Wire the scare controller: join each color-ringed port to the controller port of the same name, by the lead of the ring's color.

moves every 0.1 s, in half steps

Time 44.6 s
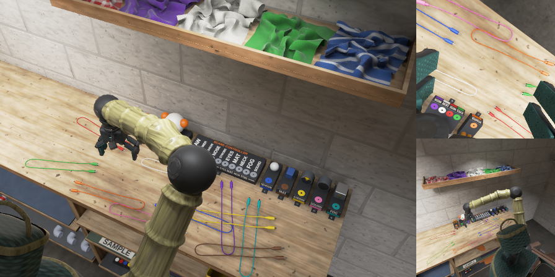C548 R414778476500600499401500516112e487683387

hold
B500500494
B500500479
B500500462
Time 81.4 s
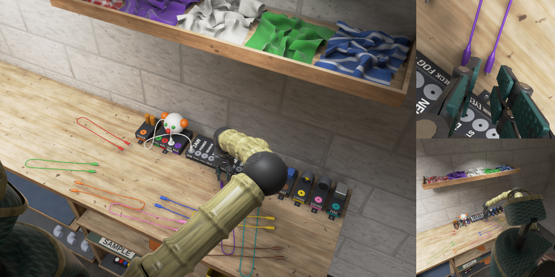C548 R510835493500600500400500500025e533705400

R487564469
R491564479
R495550491
R497530497
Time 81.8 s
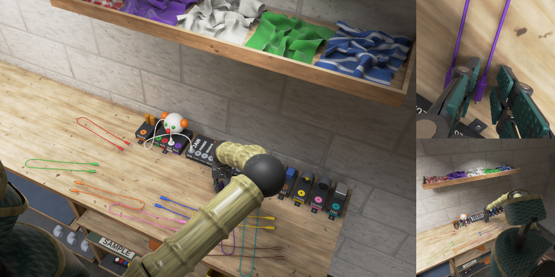C548 R508849488500600499400500502025e533710403

R497512500
hold
R500502500500500500475
hold
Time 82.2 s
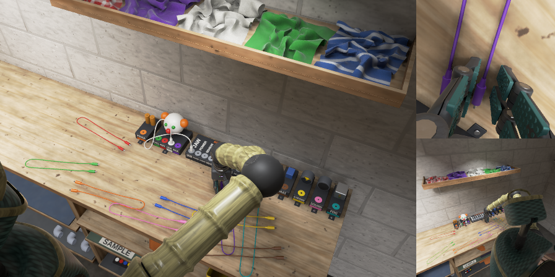C548 R508850488500600500400500502016e533711403

hold
hold
hold
hold
R500490500
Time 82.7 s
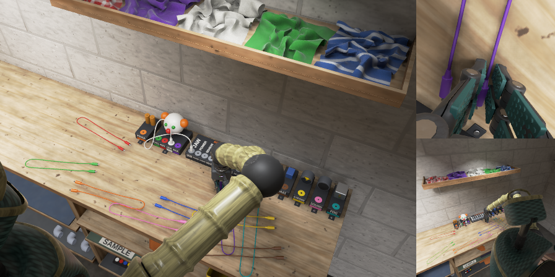C548 R508850488500600500400500501012e533711403

R500474500e505486488
R502448499504504502500e512472474
R499428496507506505500e520460458
R500408490510510510500e530454439
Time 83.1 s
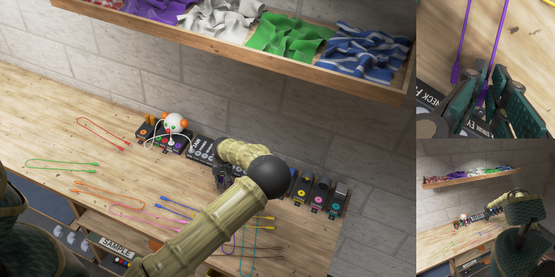C548 R508838488498600504400497505012e535705398

R500398487513512513500e539454421
R501394486516514516500e541458412
R500396484517516517500e540466407
R499394486517516517500e539472406
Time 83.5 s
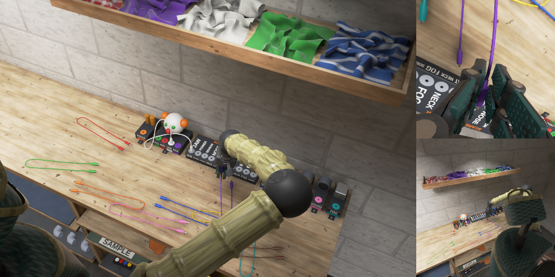C548 R509815485488598517402485515012e543696379

R499394486518514519500
R500394484518514519500
R500396482517514520500e532494406
R500394482517514520500e533506405
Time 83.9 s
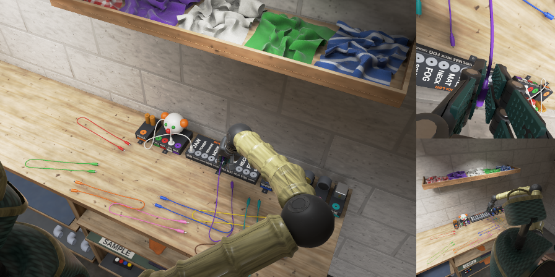C548 R509788481475591534409467523012e553692353

R500394482518512522500
R501396479516512523500
R498396478516512523500
R499394480516512526500e522528417
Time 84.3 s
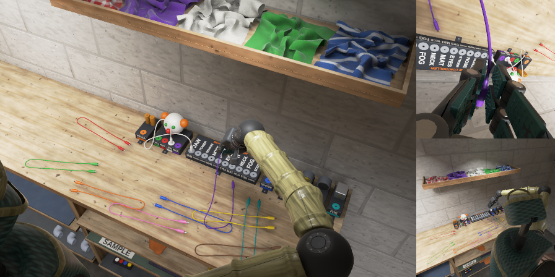C548 R509768477466582546417451526012e556693338

R499396477516510526500e522538423
R501398476514510527500e517536426
R501396476514510530500e514534432
R500396474513510531500e512536439
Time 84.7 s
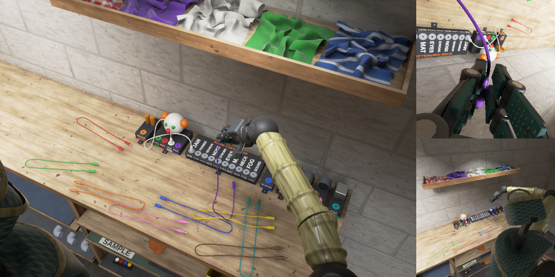C548 R510745471454568558432432526012e560701322

R500396472511510532500e510536443
R500398472510510534500e509538448
R500398469508508535500
R502398467508508538500
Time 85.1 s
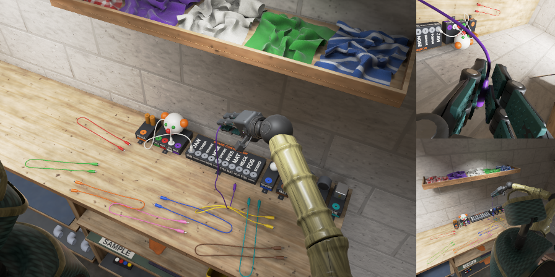C548 R510722464444550566453415525012e562708310

R500398466505510540500
R501398463500510544500
R501400463497510547500
R501404460495510548500
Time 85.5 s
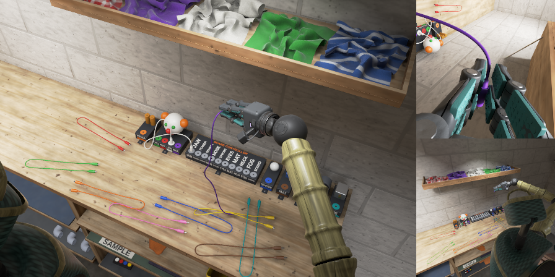C548 R511699456436531570486405529012e563714302

R501410460493510548500
R502420459488512549500
R502430462484514547500e501534473
R500442466485514541500e502538480
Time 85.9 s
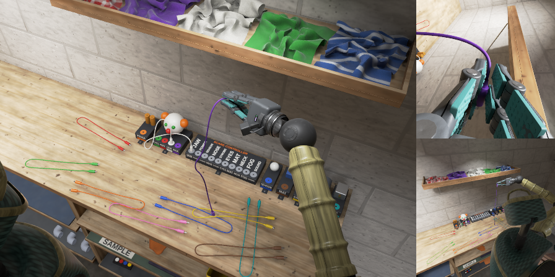C548 R512683447435515575523410538012e563720295

R501456473487512534500
R500470482492508525500
R498482488494506515500
R499492496498502507500
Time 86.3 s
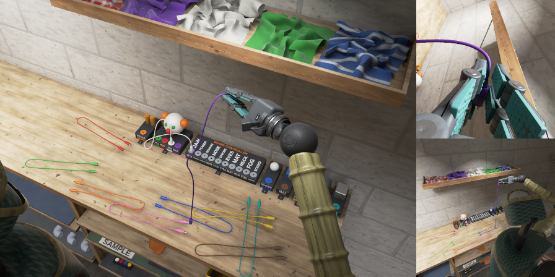C548 R512677443438509578539418541012e563725292

hold
R498500501
hold
hold
